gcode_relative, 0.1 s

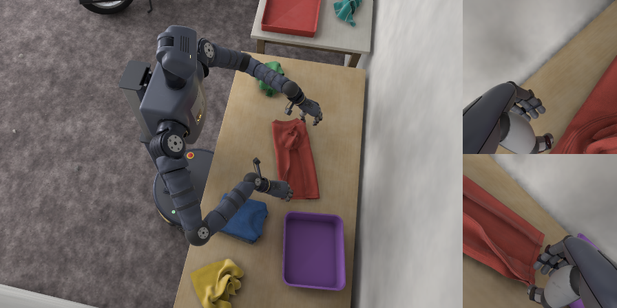R 512 -167 836, 16 3 -99, 96 22 16, 24, tips 15 27 124, 21 66 125, 4 66 125, -12 67 121, -27 69 109. L 587 201 881, 9 -1 -100, -99 12 -9, 33, tips 15 -23 124, 21 -71 126, 4 -70 125, -12 -71 122, -27 -73 109. Base. Camera 453 -776 2382, -12 44 -89, 98 21 -2

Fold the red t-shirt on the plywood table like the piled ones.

T1 G91 G1 X-0.8 Y-1.1 Z5.0 A0.0 B0.0 C0.0 S24.2
T2 G91 G1 X0.0 Y0.0 Z0.0 A0.0 B0.0 C0.0 S32.4
